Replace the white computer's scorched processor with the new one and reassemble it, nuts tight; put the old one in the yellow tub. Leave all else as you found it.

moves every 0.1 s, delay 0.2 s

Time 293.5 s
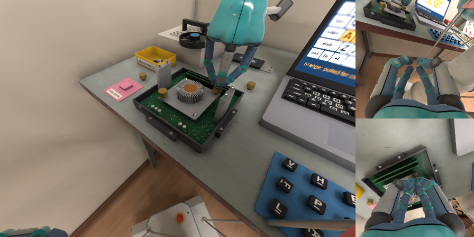C550 R521538309499600499476499403001t500493624i507500624m500507625r494500625e575438323 L468549243581527552541411481013t500514623i513500624m500487624r487500623e387515157 E479550

R501499499500445500500
R500499500500445500500i493500496e496496499
R500499500500445500500t500505497r507500496
R500498499500445500500
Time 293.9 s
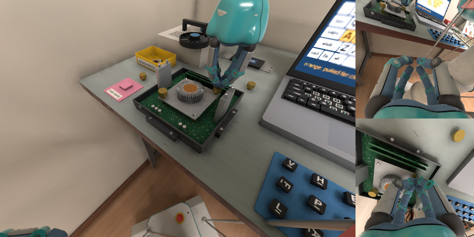C550 R522538308500600499556499417001t500493624i507500624m500507625r493500625e575438323 L468549243581527552541411481013t500514623i513500624m500487624r487500623e387515157 E479550

R500499499500445500500m500493496e496498500
R500500500500449500500
R500506500501468500500
R501511499500492500500m500493496
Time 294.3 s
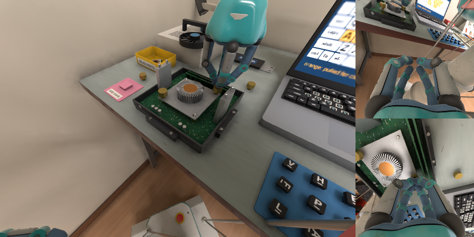C550 R522539308501600499599499484001t500493624i507500624m500507624r493500624e573436322 L468549243581527552541411481013t500514623i513500624m500487624r487500623e387515157 E479550

R501509499500523500500
R501509500499548500500t500504497e500510503
R501509500499558500500t500505497e501510503
R500509499499560500500e501511503
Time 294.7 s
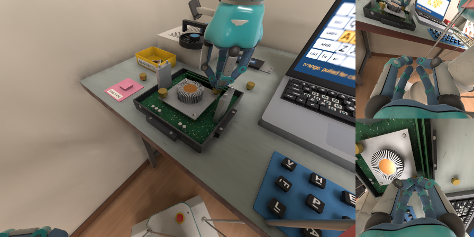C550 R521540309501600500598499479001t500493624i507500624m500508624r494500624e572437323 L468549243581527552541411481013t500514623i513500624m500487624r487500623e387515157 E479550

R500509499499561500500i492500497m500492497r508500497e501512503
R500509500499561500500t500506498e504512504
R500509500500561500500e503512504
R500509500500561500500i492500496m500492496r508500496e501511503
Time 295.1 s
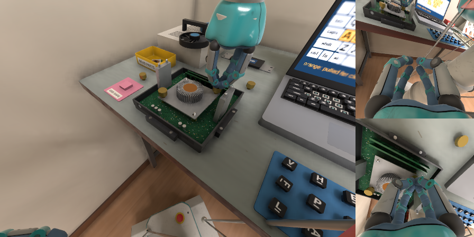C550 R521539309500600500545499411001t500492623i507500624m500507624r494500624e574439323 L468549243581527552541411481013t500514623i513500624m500487624r487500623e387515157 E479550

R500509500499561501500e503512503
R500509500499561501500t500507497i491500496m500491496e503512503
R500509500499561500500e501512503
R499509500499561500500e500513503
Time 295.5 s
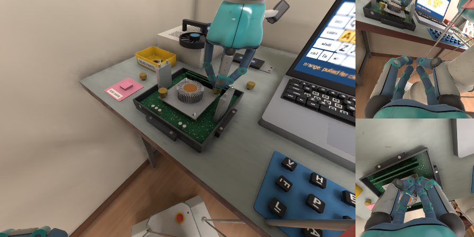C550 R522540309499600500458500409001t500493624i507500624m500507624r494500624e576441324 L468549243581527552541411481013t500514623i513500624m500487624r487500623e387515157 E479550

R499509500499561500500e503513504
R500509500499561501500e503513503
R500509500499561500500e503513503
R500509500499561500500e500513502
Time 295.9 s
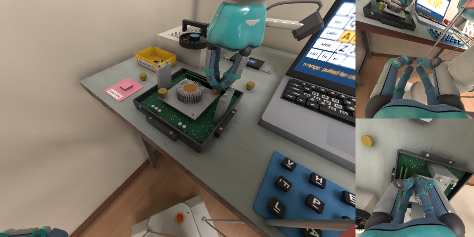C550 R522540309500600500403500476001t500493624i507500624m500507624r494500624e578444324 L468549243581527552541411481013t500514623i513500624m500487624r487500623e387515157 E479550

R500509501500561500500
R500509501500561500500
R500509501499561501500
R500509501499561501500e501513502
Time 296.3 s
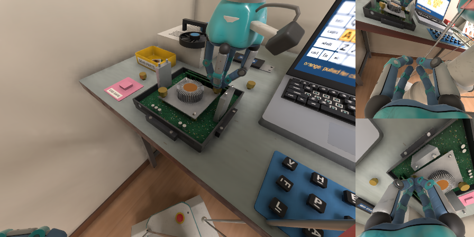C550 R522539309500600501420499560001t500493624i507500624m500507624r494500624e579445324 L468549243581527552541411481013t500514623i513500624m500487624r487500623e387515158 E479550

R500508501500561500500e498511502
R500508500500560500500r509500496e500512502
R500508500499561500500e502513502
R500508500499557500500e502512502
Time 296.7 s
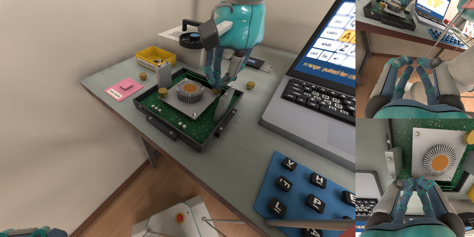C550 R521539309501600501497499600001t500493624i506500624m500507624r494500624e581449325 L468549243581527552541411481013t500514623i513500624m500487624r487500623e387515157 E479550

R500508500499536500500e499511501
R501508500500514500500e499508501
Re498507501
hold
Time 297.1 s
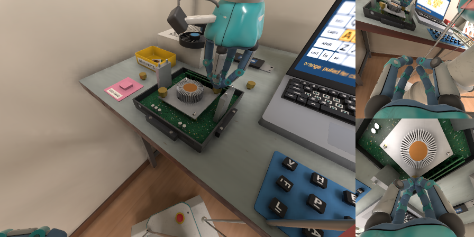C550 R521539309501600500558499582001t500493624i506500624m500507624r494500624e582451325 L468549243581527552541411481013t500514623i513500624m500487624r487500623e387515157 E479550

R501507500
R501502500
R501496500499497500500
R501495500500476500500
R500496500500453500500e499493500
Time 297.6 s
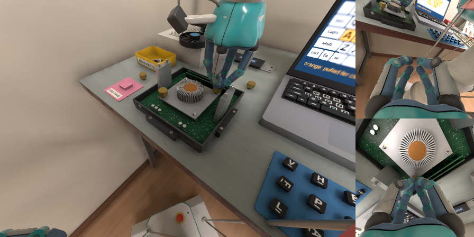C550 R522539309501600501559499581001t500493624i506500624m500507624r494500624e582451325 L468549243581527552541411481013t500514623i513500624m500487624r487500623e387515157 E479550

R500498499500443500500e498493500
R500499500500441500500
R500499500500441500500
R500499500500441500500e498494500
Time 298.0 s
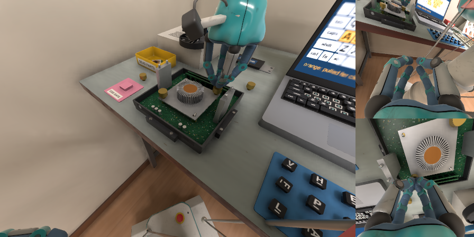C550 R522538309500600500504500600001t500493624i507500624m500507625r494500625e582449324 L468549243581527552541411481013t500514623i513500624m500487624r487500623e387515157 E479550

R500499499500441500500
R500499499501441500500
R500499500500441500500e497495499
R500499500500441500500t500506497i492500496r508500496
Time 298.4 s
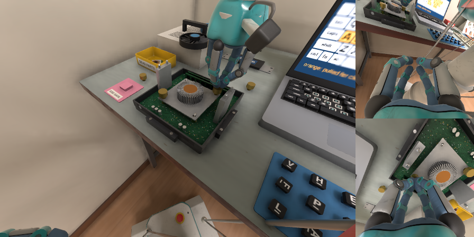C550 R522539309500600500425500566001t500493624i507500624m500507625r494500625e581447324 L468549243581527552541411481013t500514623i513500624m500487624r487500623e387515157 E479550

R500499499500441500500
R501499500500440500500m500492496e496493499
R501499500500440500500
R500499500500441500500
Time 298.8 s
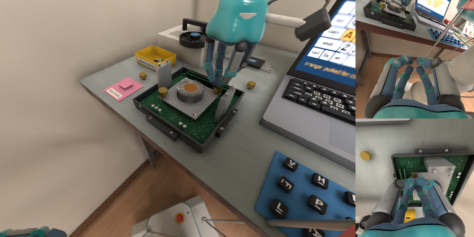C550 R522538308500600500401500483001t500493624i507500625m500507625r494500625e580445324 L468548243581527551541411481013t500514623i513500624m500487624r487500623e387515157 E479550

R500499499500441500500t500505497
R500499499500441500500e497496500
R500499499500441500500
R500499500501440500500r507500496
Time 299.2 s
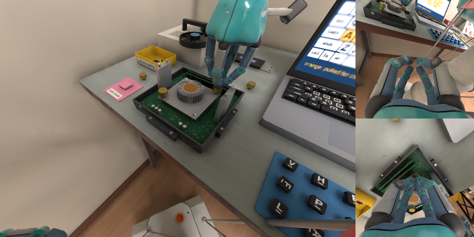C550 R522538309500600499452499412001t500493624i507500625m500507625r494500625e579443324 L468549243581527552541411481013t500514623i513500624m500487624r487500623e387515157 E479550

R500499500501440501500t500505497i493500496e496496499
R501499500500441500500
R500499500500441500500
R500499500500441500500r507500496e497497500
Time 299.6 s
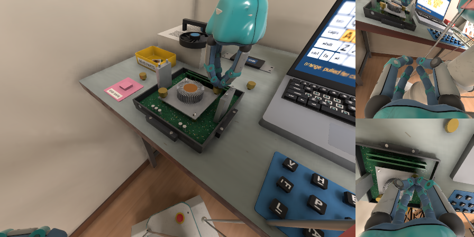C550 R521538309500600500538500408001t500493624i507500624m500507625r494500625e577441323 L468549243581527552541411481013t500514623i513500624m500487624r487500623e387515157 E479550

R501499499500441500500m500493496
R500500499500445500500t500505497
R500506499500465500500
R500511500500492500500
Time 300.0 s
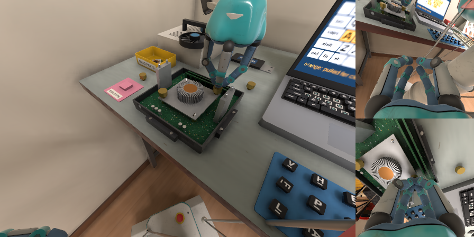C550 R522538309501600499596499472001t500493624i507500624m500507624r494500624e576440323 L468549243581527552541411481013t500514623i513500624m500487624r487500623e387515157 E479550

R500508500500523500500m500493496e497506502
R500508500500547500500e499508502
R500508500499558500500e503510503
R500508500499561501500e504512503
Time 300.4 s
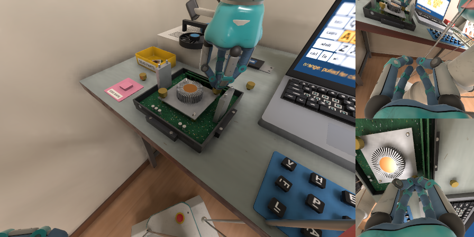C550 R521540309501600500599499487001t500493624i506500624m500508624r494500624e575441324 L468549243581527552541411481013t500514623i513500624m500487624r487500623e387515158 E479550

R500508500500561500500e503511503
R500508500499561500500m500492497r508500497e502511502
R500508500499561500500t500506498i492500497
R500508500499561500500
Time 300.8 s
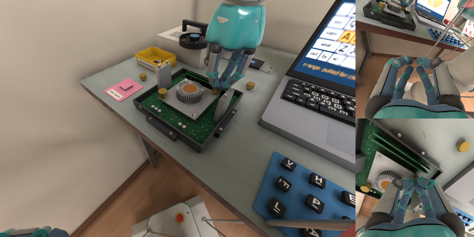C550 R521540309500600500554500416001t500493624i507500624m500508624r494500624e577443324 L468549243581527552541411481013t500514623i513500624m500487624r487500623e387515157 E479550

R500508500500561500500m500492496
R500508500500561500500t500506497r508500496e503511503
R500508500499561501500i491500496m500491496e502510502
R500508500499561501500e503510502
